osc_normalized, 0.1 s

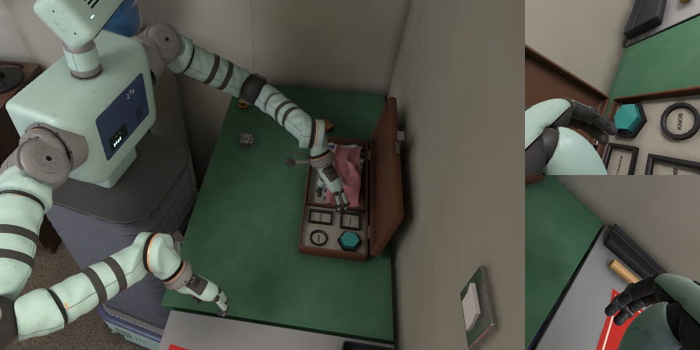R 413 -259 122, 0 0 -100, 100 -3 0, 44, tips 13 11 104, 18 68 105, 3 68 105. L 585 131 100, 1 0 -100, -88 48 -1, 62, tips 13 -2 104, 18 -77 106, 3 -77 105. Base. Camera 689 -607 1025, -25 62 -75, 93 36 -2

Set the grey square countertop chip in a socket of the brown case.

[0.000, 0.000, 0.000, 0.000, 0.000, 0.000, -0.10, 0.000, 0.000, 0.000, 0.000, 0.000, 0.000, 0.000, 0.000, 0.000, -0.116, 0.079, 0.001, 0.000, -0.001, -0.061, -0.56, 0.000, 0.000, 0.000, 0.000, 0.000, 0.000, 0.000, 0.000, 0.000, 0.000, 0.000, 0.000]
